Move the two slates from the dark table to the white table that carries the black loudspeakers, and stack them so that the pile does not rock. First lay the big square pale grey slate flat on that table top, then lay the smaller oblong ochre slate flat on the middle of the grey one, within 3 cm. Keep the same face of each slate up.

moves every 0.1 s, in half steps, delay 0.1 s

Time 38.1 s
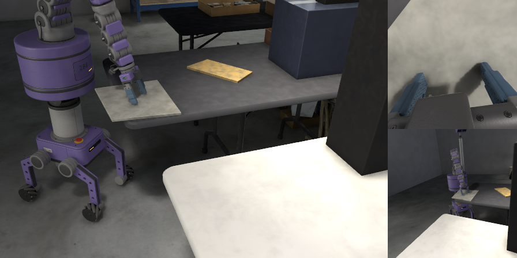C532 R447690623530595491472500404094e414572627

R477526493502502504500
hold
hold
R494508500
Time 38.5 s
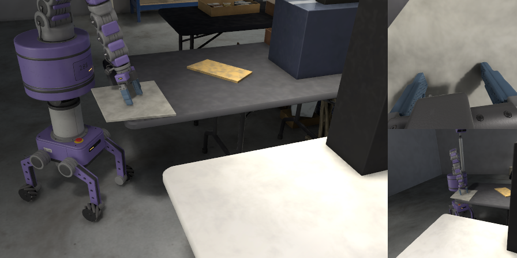C532 R443690622529595491471500404094e411572625

R494490500502500501460
R491468498510504495460
R487450497518506489460
R475450495524508484461
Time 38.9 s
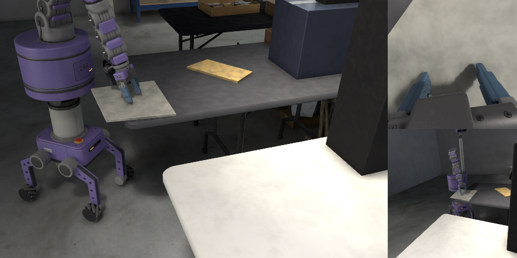C532 R442686622531595495469505405075e408569624

R466462494528508482500
R455476488528508482500
R445488487530510481500
R439492485530510481500
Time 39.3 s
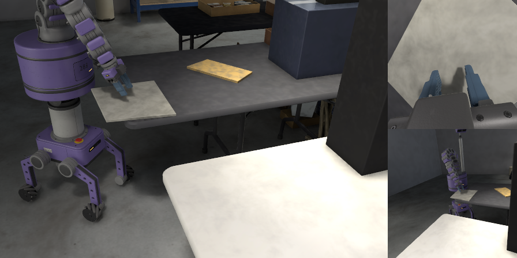C532 R433679619545588513465531412040e376570609

R439492485530510481500
R441492483530510481500
R441492483530508481500
R441492483530508481500e404542486
